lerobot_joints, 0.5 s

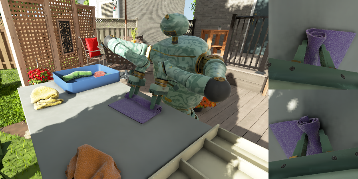R joints 128 20 -108 131 -130 92 169, 442 -56 823, 34 0 -94, -93 -12 -34, 30. L joints 105 35 -88 139 111 -122 59, 433 119 822, 33 3 -94, 94 8 33, 31. Torso joints 150. Base. Camera 975 620 1232, -58 -72 -39, -78 62 1
{"right_j1.pos": 127.7, "right_j2.pos": 20.1, "right_j3.pos": -108.5, "right_j4.pos": 131.1, "right_j5.pos": -130.3, "right_j6.pos": 91.6, "right_j7.pos": 168.7, "right_grip.pos": 27, "left_j1.pos": 104.8, "left_j2.pos": 35.4, "left_j3.pos": -88.1, "left_j4.pos": 139.3, "left_j5.pos": 111.3, "left_j6.pos": -122.0, "left_j7.pos": 58.8, "left_grip.pos": 28, "t1.pos": 150.1, "forward.pos": 0.0, "left.pos": 0.0, "turn_left.pos": 0.0}

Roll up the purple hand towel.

{"right_j1.pos": 128.0, "right_j2.pos": 20.0, "right_j3.pos": -109.1, "right_j4.pos": 131.4, "right_j5.pos": -132.2, "right_j6.pos": 91.6, "right_j7.pos": 169.4, "right_grip.pos": 16, "left_j1.pos": 104.4, "left_j2.pos": 35.8, "left_j3.pos": -88.1, "left_j4.pos": 139.5, "left_j5.pos": 109.3, "left_j6.pos": -122.3, "left_j7.pos": 58.7, "left_grip.pos": 16, "t1.pos": 149.9, "forward.pos": 0.0, "left.pos": -0.1, "turn_left.pos": 0.0}
